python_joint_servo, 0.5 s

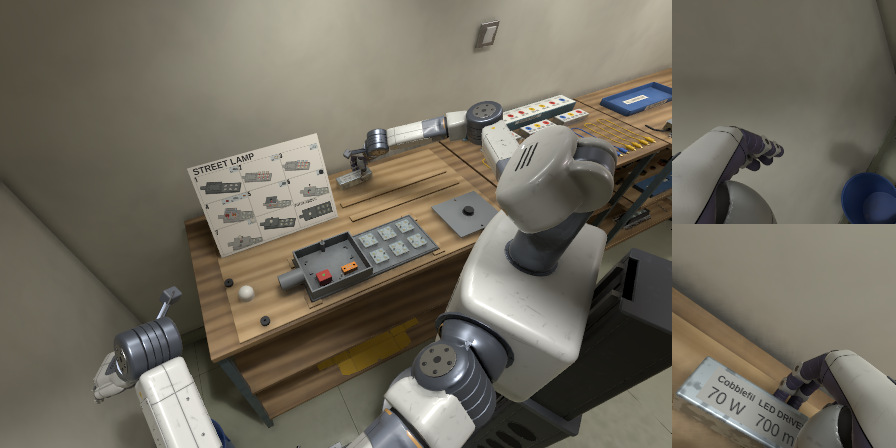R joints 100 54 -117 84 -119 57 -105, 660 -409 57, 0 0 -100, 86 -51 0, 39, tips 15 19 124, 24 74 126, 6 74 125, -10 41 57, -21 41 52. L joints 51 73 -30 100 54 -90 47, 543 512 201, 0 0 -100, -83 -55 0, 96, tips 15 12 123, 21 -106 124, 4 -106 125, -13 -107 122, -28 -104 102. Torso joints 640. Base. Camera 97 454 854, 43 -54 -72, -80 -60 -4
right.servo_j([1.748, 0.943, -2.045, 1.466, -2.084, 0.989, -1.833])
right.gripper.move(0.039)
right.move_thumb(0.015, 0.019, 0.124)
right.move_index(0.024, 0.074, 0.126)
right.move_middle(0.006, 0.074, 0.125)
right.move_ring(-0.010, 0.041, 0.057)
right.move_little(-0.021, 0.041, 0.052)
left.servo_j([0.897, 1.283, -0.521, 1.751, 0.948, -1.564, 0.824])
left.gripper.move(0.096)
left.move_thumb(0.015, 0.012, 0.123)
left.move_index(0.021, -0.106, 0.124)
left.move_middle(0.004, -0.106, 0.125)
left.move_ring(-0.013, -0.107, 0.122)
left.move_little(-0.028, -0.104, 0.102)
torso.move(0.640)
base.move(0.000, 0.000, 0.000)

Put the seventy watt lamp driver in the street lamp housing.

right.servo_j([1.894, 1.066, -2.015, 1.854, -2.115, 1.226, -1.684])
right.gripper.move(0.025)
right.move_thumb(0.018, 0.049, 0.116)
right.move_index(0.022, 0.059, 0.122)
right.move_middle(0.006, 0.060, 0.121)
right.move_ring(-0.010, 0.043, 0.055)
right.move_little(-0.021, 0.042, 0.051)
left.servo_j([0.898, 1.283, -0.520, 1.750, 0.950, -1.563, 0.823])
